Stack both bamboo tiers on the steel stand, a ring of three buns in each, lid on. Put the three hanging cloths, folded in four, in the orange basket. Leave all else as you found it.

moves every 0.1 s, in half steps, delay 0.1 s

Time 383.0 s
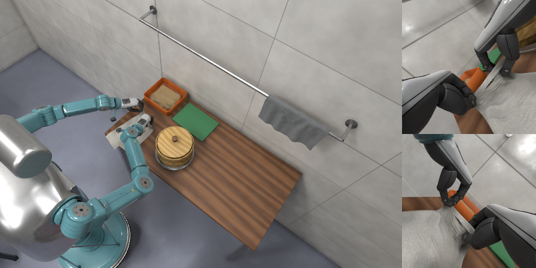C560 R448831452517593532544464582000t516544622i521556625m505553623e456795347 L433829472533593515415537462000t516456622i521448624m504447625e326796438

R476452469494500502500 L476444467496500506500
R476454469494500504500 L474444468496500506500
R476454471494500504500e516484499 L474446466496500506500
R478454473494500502500 L476446465498500506500
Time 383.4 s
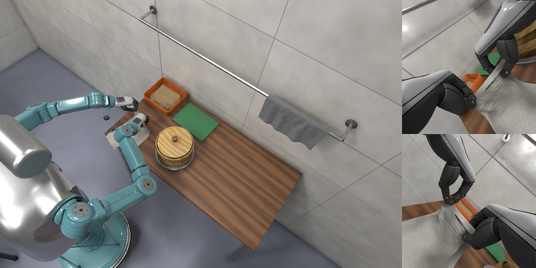C560 R443822446515595529544468584000t516544622i521556625m505553623e459793346 L428818466530595513414532461000t516456622i521448624m504447625e322793440

R478454473494500502500 L476446465498500506500
R478454471492500502500 L474444466496500506500e489474517
R478452471492500502500 L474446466496500506500
R478454471494500504500 L474450466496502506500
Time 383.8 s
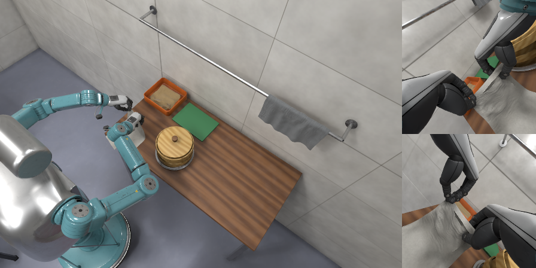C560 R438811439513596524545473585000t516544622i521556625m505553623e461789347 L422805457525596512413528460000t516456622i521448624m504447625e319788443

R476454471494500504500 L474450464496500506500
R476454469494498502500 L472448462496498506500
R474452470494496502500 L470448462498496506500
R474452468494496502500e507476510 L469446460498496506500
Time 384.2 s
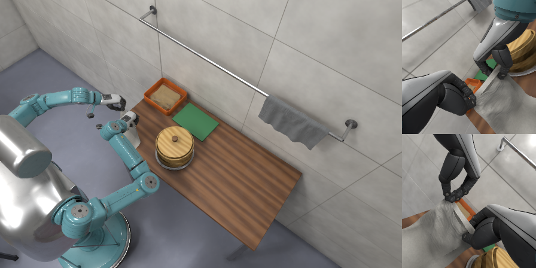C560 R433801432510597520544477587000t516544622i521556625m505553623e461787348 L415794449521597510412523458000t516456622i521448624m504447625e319784445

R474450466494496502500 L469446458496496506500
R474452466494494502500 L469448458496496504500
R472460464494494502500 L467458456496496504500
R470470462496496502500e502482508 L465470454498494506500
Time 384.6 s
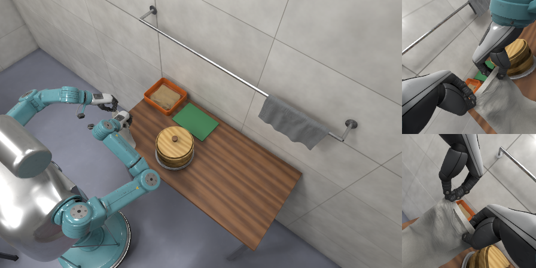C560 R428792425508598518541481589000t516544622i521556625m505553623e462782351 L409785441518598509413520456000t516456622i521448624m504447625e320779447

R465484458496496502500e510474505 L463484450498496504500
R463498450e514470503 L456498443498498502500
R467510456e516472499 L461512452
R480522475e514476495 L478522471
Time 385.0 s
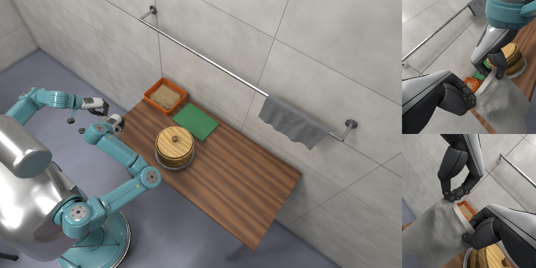C560 R419790415507598516539483590000t516544622i521556625m505553623e465777351 L400783429516598509414518453000t516456622i521448624m504447625e319779448

R493530490e509492491 L491530489
R500534500e505506490 L500534498
R500528502 L502528502
hold
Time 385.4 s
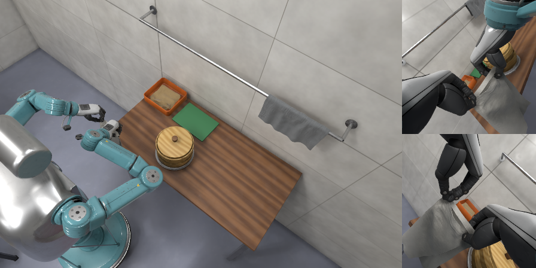C560 R418796414507599516540483590000t516544622i521556625m505553623e466777349 L399789428515598508413518453000t516456622i521448624m504447625e316782446

hold
hold
hold
hold
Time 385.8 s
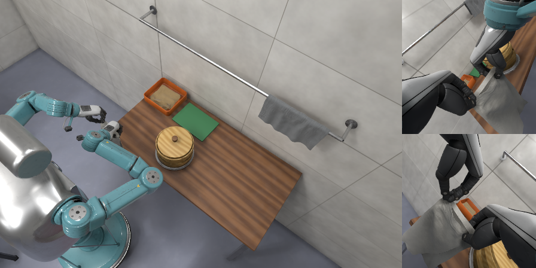C560 R418797414506599516540483590000t516544622i521556625m505553623e466777349 L399789428515598508413517453000t516456622i521448624m504447625e316782446

hold
R507500510500504500500 L507500510500504500500
R515502519500506500500 L515500521500506500500
R522502529500508500500 L524502533500508500500
